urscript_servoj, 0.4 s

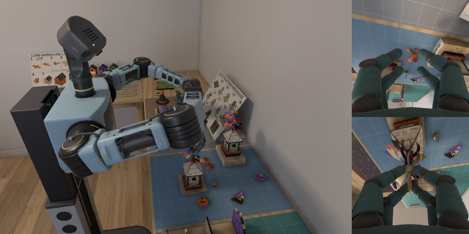R joints 109 13 -106 94 -74 95 -92, 423 -45 1054, -4 -31 -95, 98 -19 3, 11, tips 18 -15 131, 19 12 131, -19 5 132, -19 -6 132. L joints 94 55 -101 102 -80 67 55, 493 188 991, 6 -30 -95, 98 19 1, 26, tips 19 21 131, 19 -21 131, -19 -20 131, -19 20 131. Torso joints 747. Base. Camera 248 -726 1636, 13 85 -52, 99 -16 -1
servoj([1.9023, 0.2258, -1.8506, 1.6366, -1.2947, 1.6649, -1.6121]) # right
rq_move(229) # right
set_thumb([0.018, -0.015, 0.131]) # right
set_index([0.019, 0.012, 0.131]) # right
set_middle([-0.019, 0.005, 0.132]) # right
set_ring([-0.019, -0.006, 0.132]) # right
servoj([1.6410, 0.9607, -1.7621, 1.7867, -1.3973, 1.1733, 0.9679]) # left
rq_move(196) # left
set_thumb([0.019, 0.021, 0.131]) # left
set_index([0.019, -0.021, 0.131]) # left
set_middle([-0.019, -0.020, 0.131]) # left
set_ring([-0.019, 0.020, 0.131]) # left
set_torso([0.747])
set_base([0.000, 0.000, 0.0000])

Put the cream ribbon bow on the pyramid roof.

rq_move(207) # right
set_thumb([0.018, -0.021, 0.131]) # right
set_index([0.019, 0.019, 0.131]) # right
set_middle([-0.019, 0.015, 0.132]) # right
set_ring([-0.019, -0.016, 0.132]) # right
set_index([0.019, -0.022, 0.131]) # left
set_ring([-0.019, 0.021, 0.131]) # left
set_base([0.000, 0.000, -0.0003])
